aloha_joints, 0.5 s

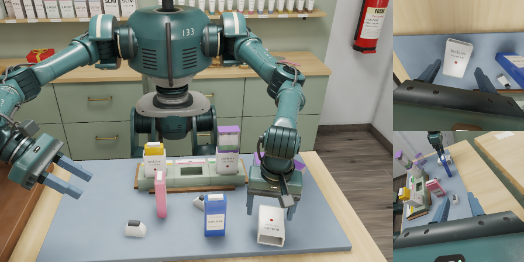R joints 80 38 -69 55 -54 75 -70, 625 -182 197, 13 81 -58, 99 -17 0, 43. L joints 81 20 -76 43 -103 97 7, 612 228 78, -9 2 -100, -25 -97 0, 80. Torso joints 386. Base. Camera 1153 27 640, -85 5 -52, 6 100 0
[1.420, 0.351, -1.323, 0.755, -1.799, 1.693, 0.128, 0.73, 1.398, 0.663, -1.207, 0.956, -0.948, 1.315, -1.214, 0.39, 0.386, 0.000, 0.000, 0.000]

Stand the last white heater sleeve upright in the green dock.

[1.394, 0.306, -1.326, 0.639, -1.820, 1.583, 0.058, 0.73, 1.398, 0.663, -1.207, 0.956, -0.948, 1.315, -1.214, 0.39, 0.386, 0.000, 0.000, 0.000]
